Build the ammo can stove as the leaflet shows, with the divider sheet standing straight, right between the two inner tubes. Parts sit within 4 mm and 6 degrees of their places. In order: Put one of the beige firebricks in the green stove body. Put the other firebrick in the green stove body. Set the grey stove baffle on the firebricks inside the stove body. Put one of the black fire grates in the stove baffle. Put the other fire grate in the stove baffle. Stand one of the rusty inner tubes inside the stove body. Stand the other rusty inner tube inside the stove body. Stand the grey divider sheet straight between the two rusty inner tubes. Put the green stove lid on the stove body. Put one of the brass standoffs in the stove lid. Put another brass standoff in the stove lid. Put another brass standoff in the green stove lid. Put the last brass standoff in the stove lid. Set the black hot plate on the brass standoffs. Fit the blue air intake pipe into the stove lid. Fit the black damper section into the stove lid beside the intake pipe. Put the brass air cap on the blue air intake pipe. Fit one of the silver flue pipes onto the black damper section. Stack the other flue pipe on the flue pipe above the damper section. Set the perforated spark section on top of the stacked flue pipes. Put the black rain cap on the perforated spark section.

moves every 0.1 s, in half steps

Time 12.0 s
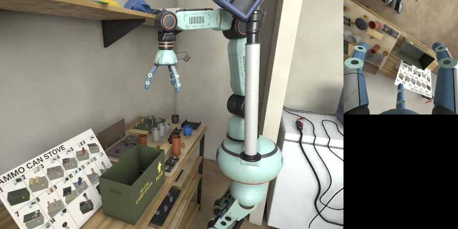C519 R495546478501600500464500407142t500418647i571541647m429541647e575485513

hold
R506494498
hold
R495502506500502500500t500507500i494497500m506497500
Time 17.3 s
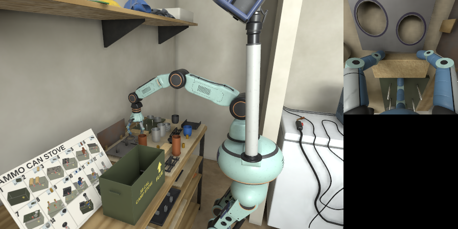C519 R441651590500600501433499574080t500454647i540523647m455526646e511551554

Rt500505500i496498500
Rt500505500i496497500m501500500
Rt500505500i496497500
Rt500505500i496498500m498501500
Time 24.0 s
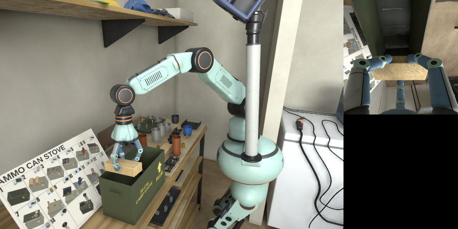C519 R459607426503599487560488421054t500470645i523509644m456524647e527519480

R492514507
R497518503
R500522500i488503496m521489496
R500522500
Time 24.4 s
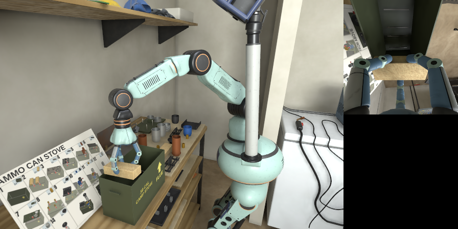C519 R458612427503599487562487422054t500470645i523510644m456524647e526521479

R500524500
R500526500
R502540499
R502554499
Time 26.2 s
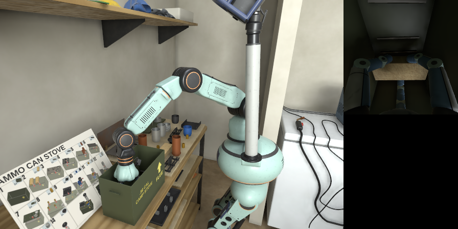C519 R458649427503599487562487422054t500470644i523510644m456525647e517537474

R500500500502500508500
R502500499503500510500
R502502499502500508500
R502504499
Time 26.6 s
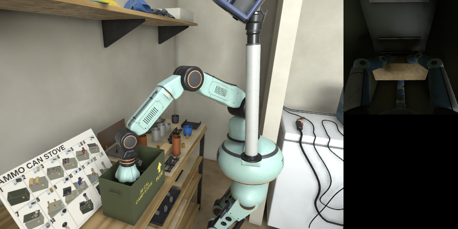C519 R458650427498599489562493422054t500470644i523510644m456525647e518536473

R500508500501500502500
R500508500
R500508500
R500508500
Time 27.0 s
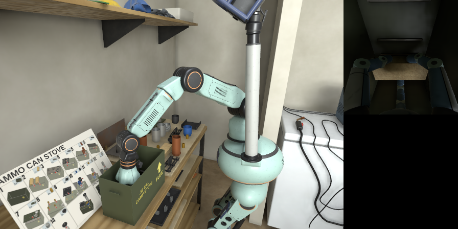C519 R458652427497599489562493422054t500470644i523510644m456525647e518537473

R500508500
R500508500
R500508500
R501506502
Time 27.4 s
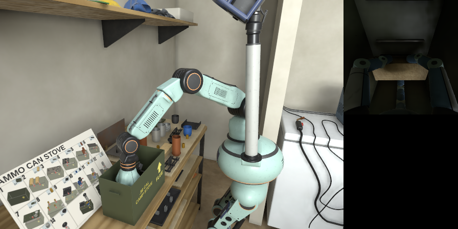C519 R458654427497599489562493422054t500471644i523510644m456525647e517538473

Rt500505499i488503497m521489496
R500498500t500506499i490497497m521488496
Rm522488496
Rt500506498
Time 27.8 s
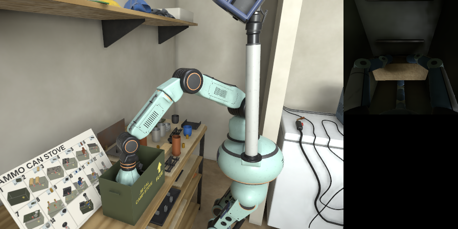C519 R458654427497599489562493422054t500471645i523509644m456525647e517538473

Rm521488496
Ri490499497
hold
Rt500504499i494500498m513492498
Rt500501500i499500500m502499500
Rt500498500i502501500m499501500
R502500499t500496500i503502500m497502500
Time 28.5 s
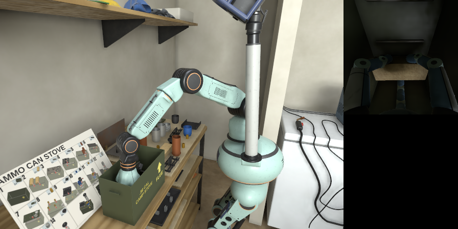C519 R458654427497599489562493422056t500470645i524509644m454526647e517538473

Rt500487501i511507501m494504500
R500500500t500480501i518513502m489507499
Rt500485501i516512502m489508498
Rt500492501i510509502m488508498
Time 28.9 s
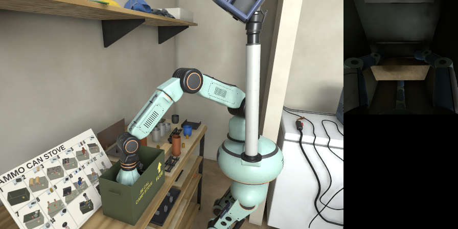C519 R459654427497599489562493422084t500452646i540521646m450528648e517538473

Rm488508498
Rm488508497
R498494494i501501500m488508497
R498482494m487509497
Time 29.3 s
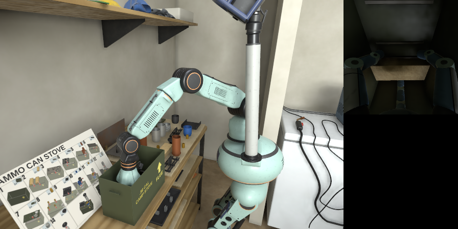C519 R459654428497599489562493422089t500451647i542524647m449530648e517538473

R498464494
R499446496m487508496
R497430497m488507496
R499414496
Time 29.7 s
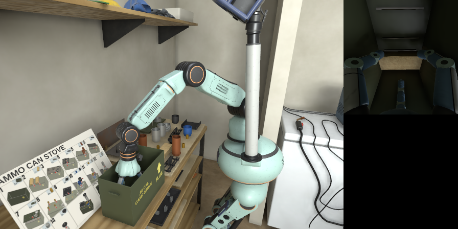C519 R459641428497599489562493422093t500451647i543524647m445533647e520532475

R498406494
R499402496
R497404497
R497410497m491505497
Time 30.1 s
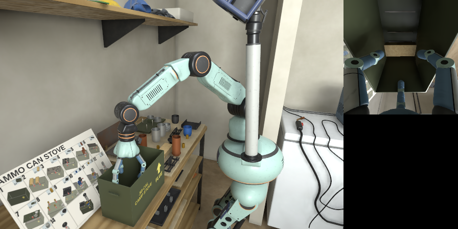C519 R458621427497599489562493422095t500451647i543524647m441535646e525522478

R499422496m492504497
R499442498m497501499
R500464500m508495502
R500484500m514492503
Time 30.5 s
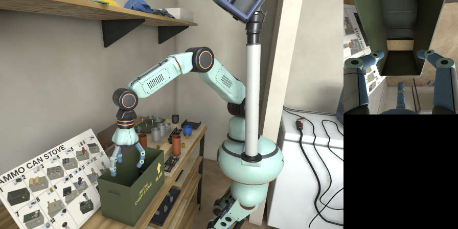C519 R458610427497599489562493422096t500451647i543524647m440535645e528518479

R500496500m515491502
Rm513493501
Rm509494500
hold
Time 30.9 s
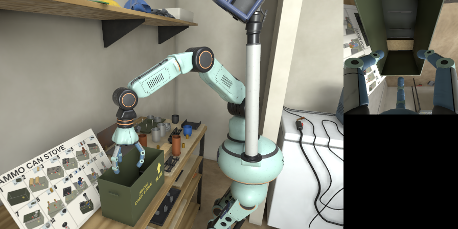C519 R458610427497599489562493422084t500450647i543524647m455526647e528518480

Rm503498500
hold
hold
R500496521499510498500t500497500i503502500m498502500
R503492545501520496500
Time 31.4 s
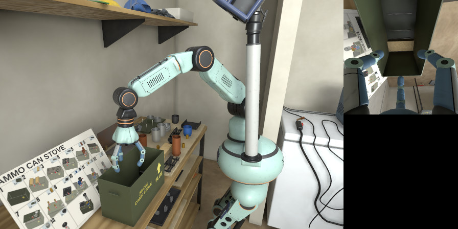C519 R459610430497599489558493419085t500449647i544525647m456525647e529517480

R505486572501530496500t500497500
R506484588500540494500
R507480600502546493500m499500500
R509480606503548491500
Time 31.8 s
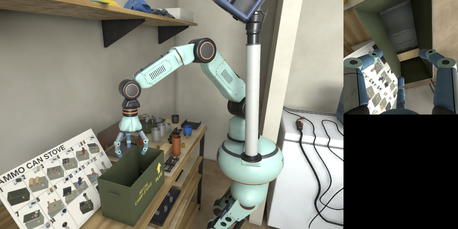C519 R460606450499600490530491405089t500447647i545526647m455526647e532510490

R513480607503546491500
R517482606504546493500
R521482604505546494500
R527482605504544493500
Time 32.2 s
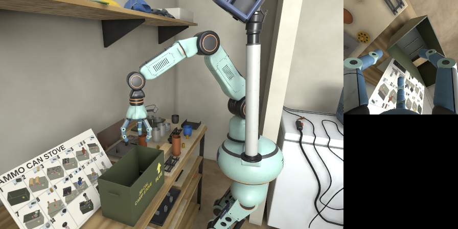C519 R464602473501600492495493400089t500447647i545526647m454526647e538502501

R533482603504542493500
R537482602505542494500
R543484600505540494500
R548484596505538494500
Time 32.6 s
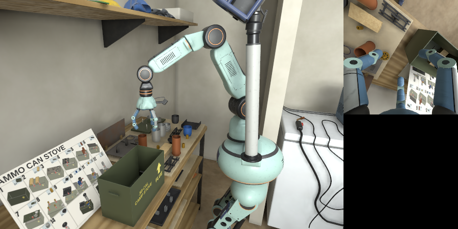C519 R473598495503600494464495407089t500447647i545526647m454526647e547496511

R551484593505538494500
R554488595505538494500
R554500595505536494500
R550516591505534496500
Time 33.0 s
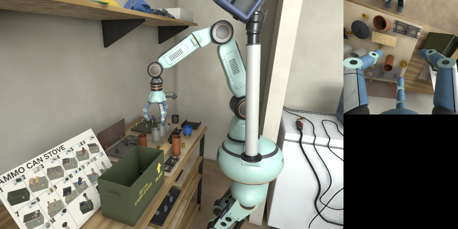C519 R485597516505600495439499421089t500447647i545526647m454526647e557491517

R542544577505530496500
R533572561505524496500
R524592545503518497500
R518602532501514498500
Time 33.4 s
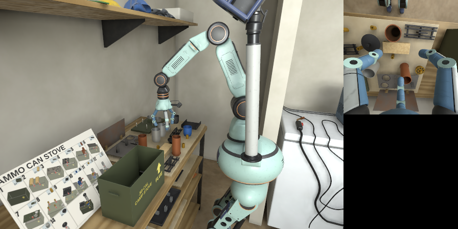C519 R492614529506600496426502432089t500447647i545526647m454526647e554492521

R511606522502508499500
R507606515502504501500
R505600509502504499500
R504592505
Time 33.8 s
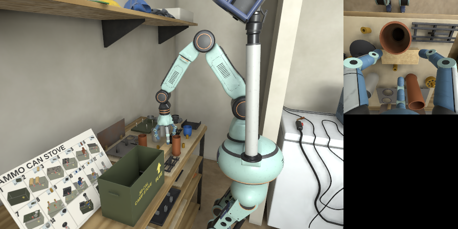C519 R494636532507600497424504436089t500447647i545526647m454526647e540501525

R501568502
R500546500501500502500
R500522500
R502506499
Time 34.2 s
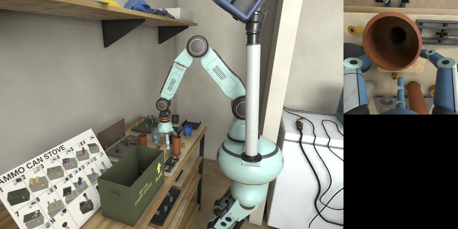C519 R494645532507600497423503436089t500447647i545526647m454526647e532506526

hold
hold
hold
R498516499
R498532499500502500500
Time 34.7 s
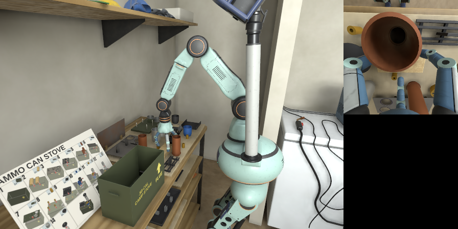C519 R494646532506600497423503436089t500447647i545526647m454526647e532507527

R498536501
R500530500
R502516499
hold
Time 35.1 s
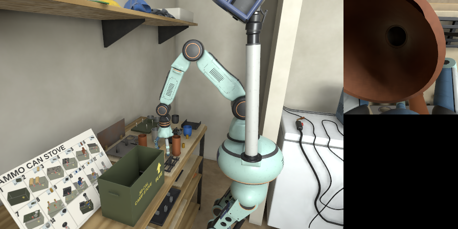C519 R494652532507600497423503436089t500447647i545526647m454526647e527511527

R500500500
hold
Rt500505500i496498500m504498500
hold
Rt500505500i496498500m504498500
Rt500505500i496498500m504497500
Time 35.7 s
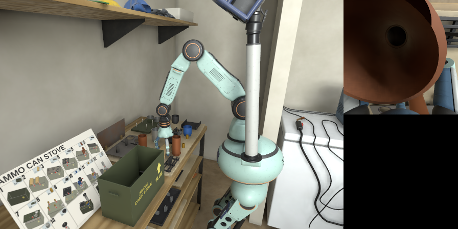C519 R494652532506600497423503436081t500452647i542524647m458525647e527511527

Rt500505500i496498500m504497500
Rt500505500i496498500m504497500
Rt500505500i496497500m500501500
Rt500505500i496497500m499500500
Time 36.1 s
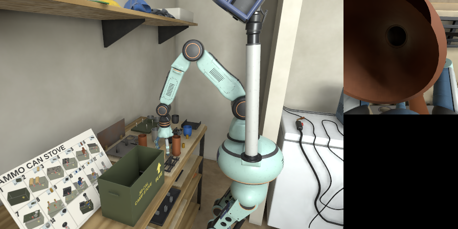C519 R494652532506600497423503436074t500456647i539522647m459523647e527511527

Rt500505500i500500499
Rt500503499i496499499m506496499
Rt500507498i489494498m514492498
Rt500513496i482490495m521488495
Rt500514496i482491495m521488495
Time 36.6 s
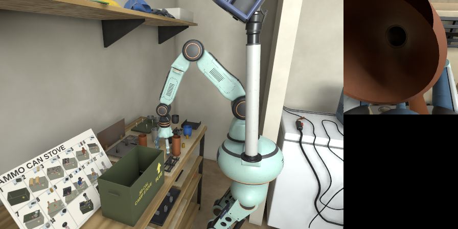C519 R494652532506600497423503436066t500460646i534516646m460523646e527511527

Rt500516496i483495495m523486494
Rt500513497i485499497m522486494
Ri485501497m521486495
Rm520485495
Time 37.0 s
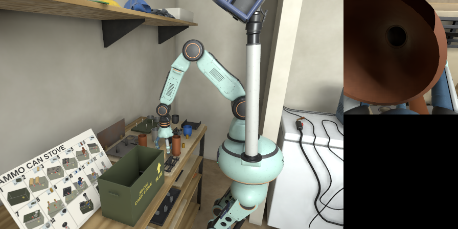C519 R494652532506600497423503436061t500464645i531513645m460524646e527511527

R500496500i484502497
R500478500
R500456500
R499428498t500511497i487494495m524487494
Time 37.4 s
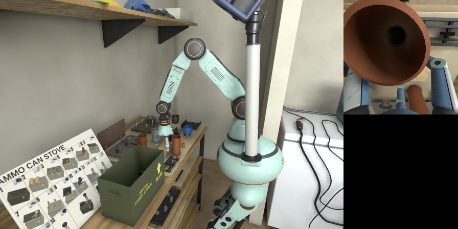C519 R494648532506600497423503436061t500465645i529516645m458524647e530508527

R499404496500498500500
R497392490500494500500
R495390483500490500500i487498496m523486494
R492392473500486500500i487500497m523485494
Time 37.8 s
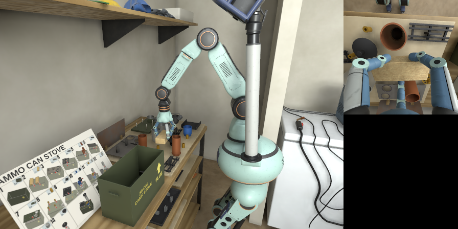C519 R493626529506600498426503433058t500467645i529511644m459525647e545497523

R488398462500480500500
R482406447500472500500
R479418431500464500500i487501497m523485494
R473438416500456500500
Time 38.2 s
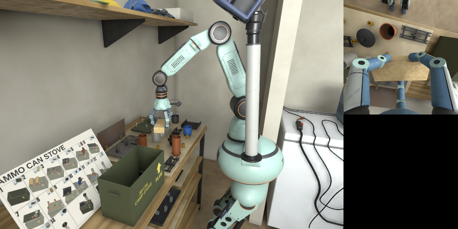C519 R489606518507600499441503419058t500467645i528512644m459524647e556492518

R469458405500450500500i486502497m522484494
R468480399500448500500
R466496395500446500500
R466506393498444501500
